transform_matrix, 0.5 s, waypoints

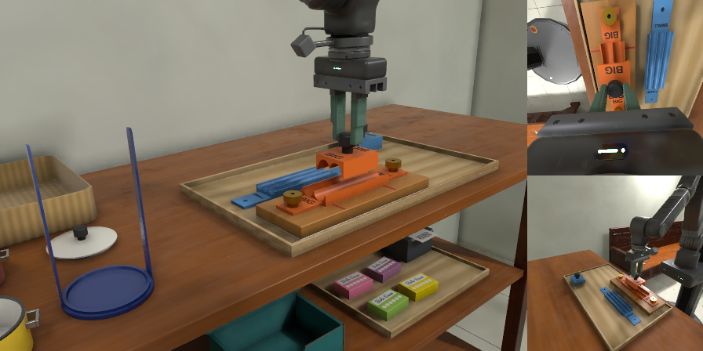R 546 49 128, 0 0 -100, 100 10 0, 28. Camera -15 535 322, 81 -47 -33, -52 -86 -4
matrix: -0.097 0.995 -0.002 0.546 0.995 0.097 0.003 0.049 0.003 -0.001 -1.000 0.128; gripper: 0.028

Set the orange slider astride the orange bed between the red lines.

matrix: -0.097 0.995 -0.002 0.546 0.995 0.097 0.002 0.049 0.002 -0.001 -1.000 0.106; gripper: 0.000
